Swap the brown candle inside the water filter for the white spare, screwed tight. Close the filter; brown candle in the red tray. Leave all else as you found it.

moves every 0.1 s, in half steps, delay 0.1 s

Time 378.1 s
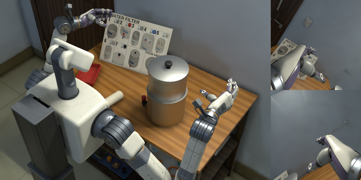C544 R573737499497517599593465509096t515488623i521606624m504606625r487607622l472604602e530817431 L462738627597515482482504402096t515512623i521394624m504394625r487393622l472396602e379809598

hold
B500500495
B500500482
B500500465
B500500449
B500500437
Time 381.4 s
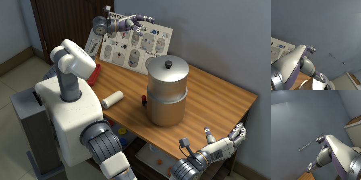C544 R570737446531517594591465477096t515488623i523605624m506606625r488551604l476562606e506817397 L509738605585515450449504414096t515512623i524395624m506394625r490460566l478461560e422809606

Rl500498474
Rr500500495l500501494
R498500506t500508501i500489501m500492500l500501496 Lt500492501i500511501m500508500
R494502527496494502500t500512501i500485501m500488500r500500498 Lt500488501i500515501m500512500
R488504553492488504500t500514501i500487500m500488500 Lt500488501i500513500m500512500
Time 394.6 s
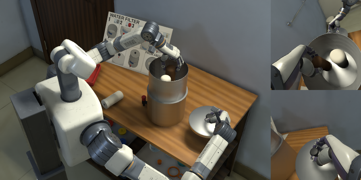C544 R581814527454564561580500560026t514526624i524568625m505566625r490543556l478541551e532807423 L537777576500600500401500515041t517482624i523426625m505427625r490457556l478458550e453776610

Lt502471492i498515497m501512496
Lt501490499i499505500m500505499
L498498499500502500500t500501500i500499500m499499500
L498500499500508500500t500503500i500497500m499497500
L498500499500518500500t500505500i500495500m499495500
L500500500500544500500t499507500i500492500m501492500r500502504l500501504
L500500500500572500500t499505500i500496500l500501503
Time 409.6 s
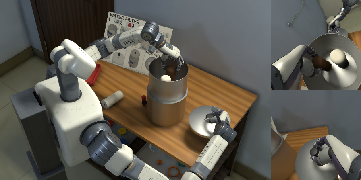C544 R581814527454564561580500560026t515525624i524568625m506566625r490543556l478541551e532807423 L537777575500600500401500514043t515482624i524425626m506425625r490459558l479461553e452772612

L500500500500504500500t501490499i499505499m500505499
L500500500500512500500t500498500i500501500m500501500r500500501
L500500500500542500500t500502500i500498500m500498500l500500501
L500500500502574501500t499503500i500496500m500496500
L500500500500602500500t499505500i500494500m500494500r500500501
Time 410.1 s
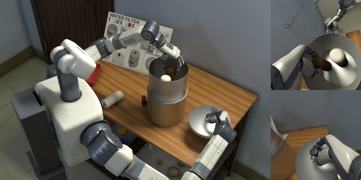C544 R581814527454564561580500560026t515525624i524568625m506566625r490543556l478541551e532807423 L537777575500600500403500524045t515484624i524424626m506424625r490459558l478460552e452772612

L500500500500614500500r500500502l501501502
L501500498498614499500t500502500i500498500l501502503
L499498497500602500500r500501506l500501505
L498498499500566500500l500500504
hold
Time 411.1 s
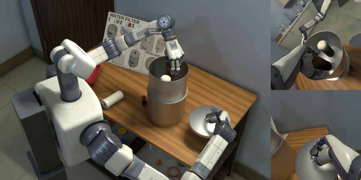C544 R581813527454564561580500560026t515525624i524568625m506566625r490543556l478541551e532807423 L537777575500600500466500594055t515488624i524419626m506418625r490460565l479461559e463769605

L500500500500494500500t500488500i500512500m500512500
L500500500500486500500t501498499i499500499m500499499
L499502502500470500500t501492498i499501499m500501498r500500498l500499498
L499502502500442500500t502486497i499504498m500503497r500500497l501500497
L499500502500416500500t502486498i499506499m500505498l501499497
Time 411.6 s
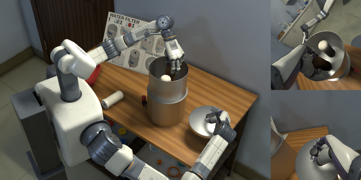C544 R581814527454564561580500560026t515525624i524568625m506566625r490543556l478541551e532807423 L537777575500600500458500591044t514484624i524425625m506424625r490460565l478461559e461770606

L500498500500394500500t502486498i499509499m500508499r500500497l501499497
L500498500500388500500r500500497
L500498500501396498500l500500498e469492520
L500500500499418497500t502486498r500500497l500500498
L500498500498454499500
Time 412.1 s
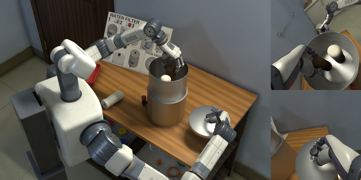C544 R581813527454564561580500560026t515525624i524568625m506566625r490543556l478541551e532807423 L537777575500600500406500534043t515482624i524425626m507425625r491460561l479460555e452772612

Lm499506498r500499497l500499498
hold
L500500500500500500500
Lt501487498i499506499m500505499l500499499
L500500500500502500500t500495500i500503500m500502500l500500499
L500500500502508501500t500501500i500499500m500499500l500500501
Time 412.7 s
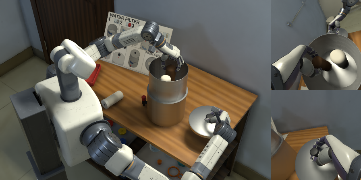C544 R581814527454564561580500560026t515525624i524568625m506566625r490543556l478541551e532807423 L537777575500600500401500515043t515483624i524425626m506425625r491459557l478459552e451771613

L498500499502536501500t500503500i500497500m500497500r500500501l500501501
L498500499500570500500t500504500i500495500m500495500
L500500500499600502500t500505500i500494500m500494500r500500503l501501502
L502500501500614500500t500503500i500496500m500496500r500500504l501501504
L500500500500616500500t500501500r500501503l500501503
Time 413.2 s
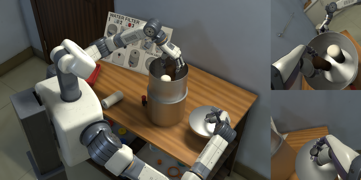C544 R581813527454564561580500560026t515525624i524568625m506566625r490543556l478541551e532807423 L537777575499600500414499550052t515487624i524420626m506420625r491459558l478460553e453772612

L500500500498608499500
L498498499498574499500r499500502l500500502
Rt503523493i498486496 L500498500500538500500r499500502
L498500499
Lr500500502l500500502
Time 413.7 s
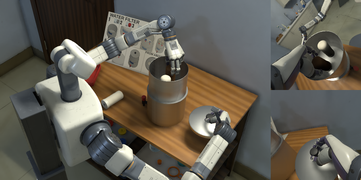C544 R582814527454564561580500560026t515525624i524568625m506566625r490543556l478541551e532807423 L537777575500600500468500595055t515488624i524418626m506418625r490460563l478461557e463768605

Lr500500502
L500500500500498500500t500490500i500510500m500510500r500500502
L501500503500496500500t500488500i500512500m500512500
L501500503500492500500t500488500i500512500m500512500r500500501
L500500500500488500500t500499499i499502499m500501499
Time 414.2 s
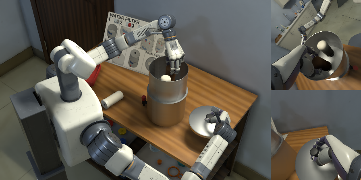C544 R581814527454564561580500560026t515525624i524568625m506566625r490543556l478541551e532807423 L537777575500600500467500595044t515484625i524425626m506424626r490460565l478461559e463768605

L499500502500472500500t500494499i499505499m500503498r500500499l501500499
L499500502500442500500t502487497i498507498m500506497r500500497l501500497
L499500502501412498500t502484497i499508498m500507498
L499500502501390498500r500500497
L499498502501386498500i499509498m500508498r500500497l501499498
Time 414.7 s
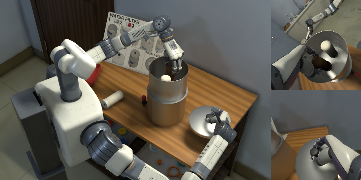C544 R582814527454564561580500560026t515525624i524568625m506566625r490543556l478541551e532807423 L537777575499600500438499578043t515483624i524425626m506425625r490460563l479461557e457771609

L500498500498394499500i498510499l501499498
L500498500498416499500r500500497l500500498e485488511
L500498500498452499500r500499497l500500498
hold
L500498500500496500500t502485498i499509498r500499498l500499498
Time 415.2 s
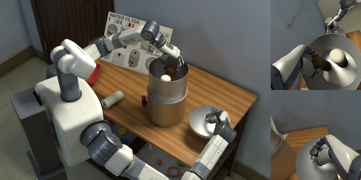C544 R581814527454564561580500560026t515525624i524568625m506566625r490543556l478541551e532807423 L537777575500600500401500516042t515483624i524426626m506425625r490460560l479460554e451770613

hold
Lr500499498l500499498
hold
hold
Lr499499499
L497498501
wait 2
L497498501500504500500t502486498i499508499r500499500
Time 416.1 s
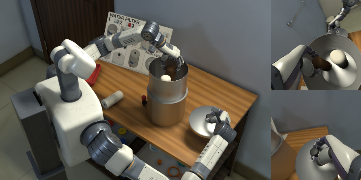C544 R582814527454564561580500560026t515525624i524568625m506566625r490543556l478541551e532807423 L537777575500600500401500514042t515483624i524426626m506425625r490458556l478459551e451770613

L497498501500514500500t501494499i499504499m500503499
L497498501500544500500t500501500i500499500m500499500r500501500
L498498499500576500500t499503500i500498500m500497500r500501500
L500498500500604500500t499505500i500496500m500496500
L500500500500616500500t499506500i500494500m500495500r500501502l500501502
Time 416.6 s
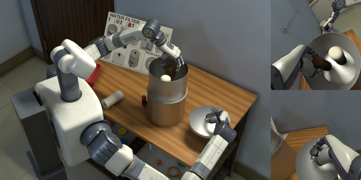C544 R581814527454564561580500560026t515525624i524568625m506566625r490543556l478541551e532807423 L537777576499600500408499538046t516484624i524423626m506423625r490458556l478459551e451771613

L500500500500616500500t500503500r500501506l501502505
L501500498498602499500i499498500l500501504
L499498497498568499500t500499500
Lr500500502l500500502
Lr500500502
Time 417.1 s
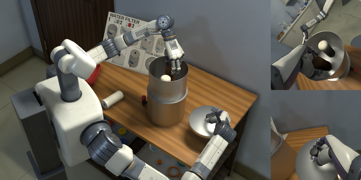C544 R582814527454564561580500560026t515525624i524568625m506566625r490543556l478541551e532807423 L537777575500600499465501594055t515489624i524418626m506419625r490459562l478460555e462768606

L499500502r500500502
Lr500500502l501500502
Lt500489500i500511500m500511500r500500503l501501503
L500500500500498500500t500488500i500512500m500512500
L499500502501492498500t500488500i500512500m500512500
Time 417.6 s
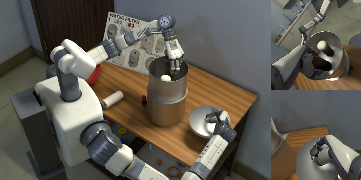C544 R581814527454564561580500560026t515525624i524568625m506566625r490543556l478541551e532807423 L537776575500600500468500595051t515486624i523421626m506420625r490459565l479461558e463768605

L499500502500486500500t500497499i500500499m500499499
L499500502500468500500t501491498i499502498m500501498r500500497l500499498
L501500503502438501500t502486497i499505498m500504497l501500497
L500500500500408500500m500506498r500500497l501500497
L498498499500390500500t502486498i499509499m500508498r500500497l501500497
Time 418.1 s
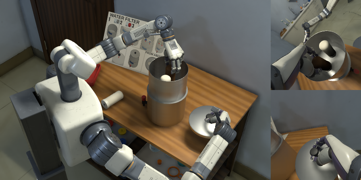C544 R582814527454564561580500560026t515525624i524568625m506566625r490543556l478541551e532807423 L537777576500600500449500586043t515482624i524424625m506424625r490459564l479461558e459769608

L498498499499386497500r500500497
L500498500501398498500l500500498
L500498500498422499500r500500497l500500498e485486511
L500498500498456499500
Lr500499497l500499498
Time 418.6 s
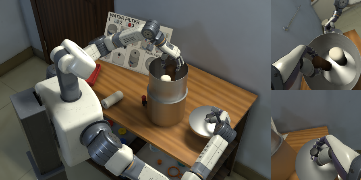C544 R581814527454564561580500560026t515525624i524568625m506566625r490543556l478541551e532807423 L537777575500600500402500522042t515482624i524425625m506425625r490460560l479461554e451770613

hold
hold
L500498500500504500500t501492499i499504499m500504499
L500498500500514500500t500499500i500501500m500501500r500501501l500500501
L498500499502544501500t500502500i500498500m500498500
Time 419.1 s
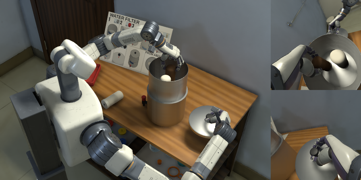C544 R581814527454564561580500560026t515525624i524568625m506566625r490543556l478541551e532807423 L537776576500600500401500515043t515483624i524425625m506425625r490459558l479460552e450769614

L498500499502576501500t499504500i500496500m500496500
L498500499500604500500t499505500i500494500m500494500r500500502l500501501
L500500500497614501500m500495500l500500503
L500500500498616499500t500502500m500498500r500500502
L501498498500604500500r500500502l500500503
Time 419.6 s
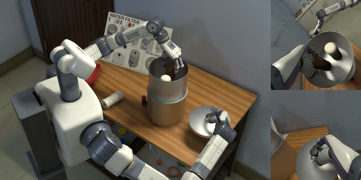C544 R581813527454564561580500560026t515525624i524568625m506566625r490543556l478541551e532807423 L537777575499600500427499569054t515488624i524419625m506419625r490460560l478461554e454770611

L501500498500568500500r500500502
Rt505523493 L501500498500530500500r500500502l500500502
Li500501500r500500502l501500502
L497500501t500499500r500500502
Lr500500502
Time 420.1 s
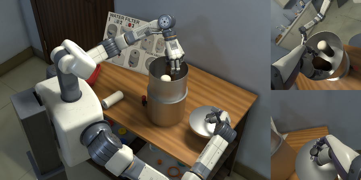C544 R581814527454564561580500560027t515525624i524568625m506566625r490543556l478541551e532807423 L537776575500600500468500595055t515488624i524418625m506419625r490460563l478460558e463767606

L500500500t500489500i500510500m500510500r500500502l500500501
L502500501500498500500t500488500i500512500m500512500
L501500503500494500500t500488500i500511500m500512500
L500500500500486500500t500498499i499499499m500499499
L499500502500468500500t501492498i499501499m500501498r500500498l501500498
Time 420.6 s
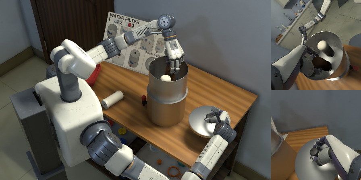C544 R581813527454564561580500560027t516525624i524568625m506566625r490543556l478541551e532807423 L537776575500600500466500594043t515484625i525426626m506425626r490460566l478461560e462767606

Rt503524493 L499500502500438500500t502486497i499504498m500504497r500500497
L499500502500410500500l501500497
L498498499501388498500t502486498i499508499m499508499r500500497
L498498499501386498500r500500497l500500498
L500498500500396500500l500500498
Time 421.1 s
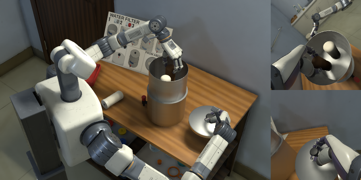C544 R581814527454564561580500560026t515525624i524568625m506566625r490543556l478541551e532807423 L537777576500600500423499564043t515482624i524424625m507424625r490460563l479460557e454770611

L500498500498422499500i499508499r500500497l500500498
L500498500498456499500
Lt501486498r500499497l500499498
hold
hold
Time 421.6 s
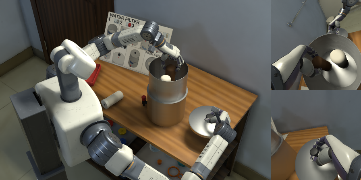C544 R581814527454564561580500560026t515525624i524568625m506566625r490543556l478541551e532807423 L537776576500600500401501515042t515482624i524425625m506425625r491460559l479460554e450769614

L500498500500504500500t501492499i499504499m500504499
L500500500500512500500t500499500i500501500m500501500r500501501l500501501
L500500500502542501500t500502500i500498500m500498500
L498500499502576501500t499504500i500496500m500496500
L498500499499604502500t499505500i500494500m500494500r500500502l500500501
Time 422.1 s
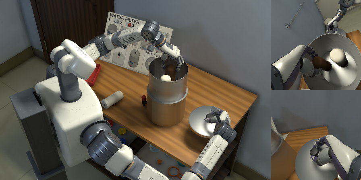C544 R581813527454564561580500560026t515525624i524568625m506566625r490543556l478541551e532807423 L537776576500600500403500524045t516484624i524424625m506424625r491460558l478460554e450769613

L500500500499616502500m500494500r500500502l500500503
L500500500498614499500t500502500i500498500m500497500r499499504l500500504
L501498498499602497500r499500504l501501504
L499500497498568499500t500499500r500499503
L500498500500532500500r500500502
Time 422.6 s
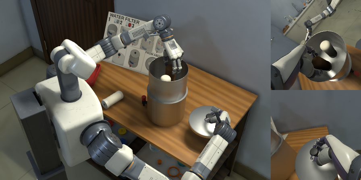C544 R581814527454564561580500560026t515525624i524568625m506566625r490543556l478541551e532807423 L537776575500600500455500589055t515488624i524419625m506418625r490460563l478461558e460768608

Lr500500502l500500501
Lr500500502
hold
hold
hold
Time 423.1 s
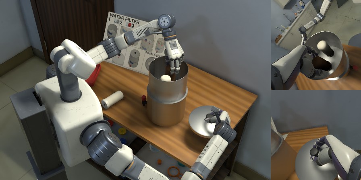C544 R581814527454564561580500560026t515525624i524568625m506566625r490543556l478541551e532807423 L537776575500600500468500595054t515488624i524419625m506418625r490460566l479461559e463767606

Rt502524493i498487497 L501502498
hold
hold
L500500500500498500500t500489500i500511500m501511500
L499500502500494500500t500488500i500512500m501512500
L499500502500488500500t500493500i500512500m500512500
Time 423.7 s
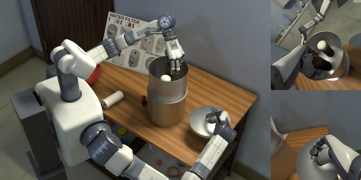C544 R581814527454564561580500560026t514526624i524568625m506567625r490543556l478541551e532807423 L537777575500600500468500595051t515486625i524421625m506420626r490460566l479461559e463767605

L500500500500478500500t501497499i499499499m500498499
Rt504523493i498486496 L500500500500452500500t502491498i499501499m499500498r500500498l500499498e467506523
L499500502500420500500t503484497i499503499m500502498r500500497l501500497
L497500501500396500500t502486498m500504499l501499497
L498498499501386498500t502485498i499508499m500507499r500500497l501499497
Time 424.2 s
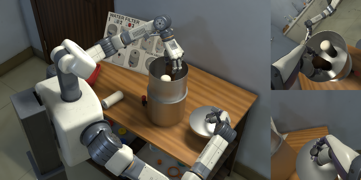C544 R582814527454564561580500560026t514526624i524568625m506567625r490543556l478541551e532807423 L537777576499600500441500581044t514483624i524424625m506424625r490460564l479461558e457768609

L499498497501392498500i499509499m500508499r500500497
L501498498499408497500m500508498l500500498
L501498498498442499500r500500497l500500498
hold
Lt504484497r500499497l500499498
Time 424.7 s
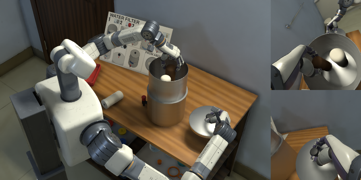C544 R581814527454564561580500560026t514526624i524568625m506567625r490543556l478541551e532807423 L537777576501600500401501517042t514483624i524425626m506425625r490460560l479460554e450768614

Rt505523493
hold
Lt502492499i499504499m500503499
L499500497500504500500t499500500i500501500m500501500r500501501l500501501
L499500497500526500500t500502500i500498500m500498500
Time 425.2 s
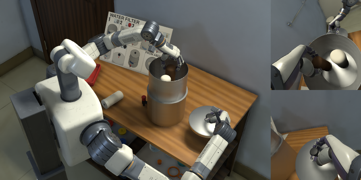C544 R581814527454564561580500560027t515526624i524568625m506567625r490543556l478541551e532807423 L537777576500600500401500515043t514483624i524425626m506426625r490459557l479459552e450768614

L498500499502560501500t500504500i500496500m500496500
L500500500502592501500t500505500i500493500m500494500r500500502l500500502
L502500501500612500500t500504500i500495500m500494500r500500503l500501504
L502500501498618499500t501501500m500497500r500501504
L500500500498614499500r500500502l501501504
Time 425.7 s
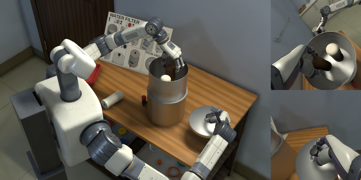C544 R581813527454564561580500560027t515526624i524568625m506567625r490543556l478541551e532807423 L537777575499600501421499561054t514488624i524419626m506419625r491460560l478460555e453769612

L498500499500586500500r500500502l501500502
L499498497500546500500r500500502
L498498499500516500500l500500501
Lr500500502l500500501
L499500502l500500501
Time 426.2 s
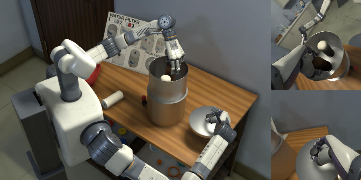C544 R581814527454564561580500560027t515526624i524568625m506567625r490543556l478541551e532807423 L537776575500600500468500595055t515488624i524418626m506418625r491461564l479461558e462767606

Lt500498500i500502500m500502500r499499502
L502500501500498500500t500488500i500512500m500512500
L500500500500496500500
L500500500500490500500t500493500i500508500m500511500
L500500500500484500500t501496499i499500499m500499499r500500499
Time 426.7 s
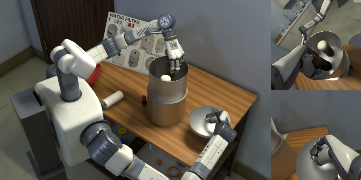C544 R581814527454564561580500560027t515526624i524568625m506567625r490543556l478541551e532807423 L537776575500600500467500594044t515484625i524425626m506425626r490460566l479461559e462767606

L499500502502460501500t502490498i499502499m500501498r500500497l500500498
L499500502502428501500t502484497i499504499m500503498l501500497e451512532
L499500502501400498500t502486498r500500497
L498500499501386498500t502485498i499509499m500508499r500500497l501499497
L499500497499388497500
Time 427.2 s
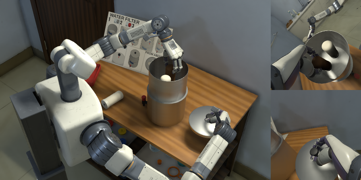C544 R581814527454564561580500560027t515526624i524568625m506567625r490543556l478541551e532807423 L537777576499600501432499573043t514482624i524424626m507424625r490460563l479461557e455768611

L501500498498400499500m499508498r500500497l500500498
L501500498498432499500r500499497l500500498
hold
L500500500500490500500t503484497r500499497l500499498
hold
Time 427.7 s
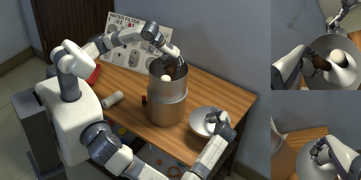C544 R581813527454564561580500560027t515526624i524568625m506567625r490543556l478541551e532807423 L537776575500600500401500515043t514483624i524426626m506426625r490459559l479460554e450768614

hold
L500500500500504500500t502490499i499505499m500504499l500500499
L500500500500514500500t500498500i500501500m500501500r500500501l500500501
L500500500500544500500t500502500i500499500m500499500
L501500498499576502500t499503500i500497500m500496500l500500501
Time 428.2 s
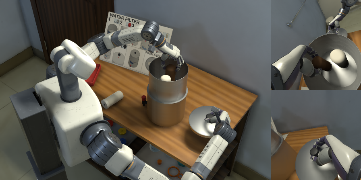C544 R581814527454564561580500560027t515526624i524568625m506567625r490543556l478541551e532807423 L537776576500600500402500517044t515483624i524425626m506425625r490459557l478459552e450768614

L500500500499602502500t499505500i500493500m500494500r500500501
L500500500500614500500t500505500m500494500r500500502l501502503
L500500500501614498500t501502500i500496500m500497500
L499498497498604499500i500500499r500499504l500501502
L499498497500568500500i500501500r500500504l500500502
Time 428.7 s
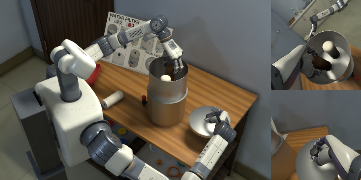C544 R581814527454564561580500560027t515526624i524568625m506567625r490543556l478541551e532807423 L537777576500600500441500581056t514489625i524418626m506418625r490459560l479461555e457768610

L498500499500530500500t500499500m501500500
L499500502l501501502
Lr500500502l501500502
L500500500500500500500
hold
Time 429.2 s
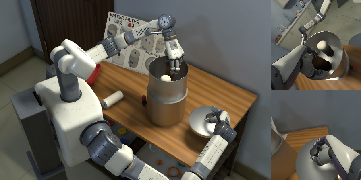C544 R581813527454564561580500560027t515526624i524568625m506567625r490543556l478541551e532807423 L537776575500600500468500595055t515488625i524419626m507418625r490459564l479462558e462766606

Lt500488500i500512500m500512500r500501501l500500501
L500500500500498500500
L499500502500492500500t500488500i500511500m500512500
L500500500500486500500t501497499i499500499m500499499
Rt503523493m500493498 L499500502500464500500t501490498i499502499m499501498r500500498l500499498e471502521
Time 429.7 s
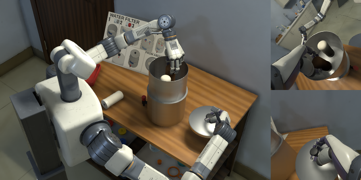C544 R581814527454564561580500560027t515526624i524568625m506567625r490543556l478541551e532807423 L537776575500600500466500594044t515484625i525426626m507426626r490460566l479461559e462766606

L501500503500434500500t502485497i498504498m499504497r500500497l501500497
L499500502500406500500
L498498499501388498500t502485497i499509498m500508498r500500497l501500497
L501498498501386498500i499510499r500500497
L501498498499396497500l500500498
